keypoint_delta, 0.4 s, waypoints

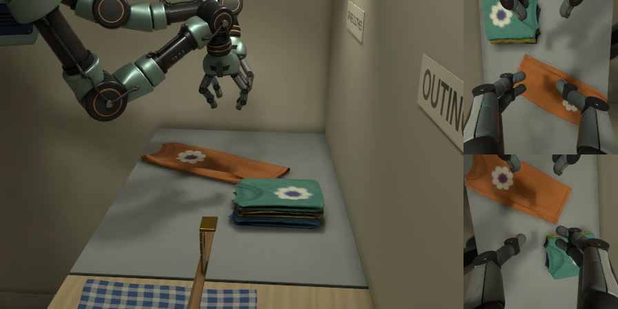R -7 379 1504, 12 94 33, 99 -9 -11, 47, tips 0 -33 146, 12 32 147, -12 32 147. L 6 379 1621, 4 94 -35, -99 9 11, 48, tips 0 33 146, 12 -32 147, -12 -32 147. Base. Camera 628, 1 33 95, 100 -2 0

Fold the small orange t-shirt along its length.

R500585499496501500505500499t500500500i500500500m500500500 L501586499494500500503499499t500500500i500500500m500500500 B500500500
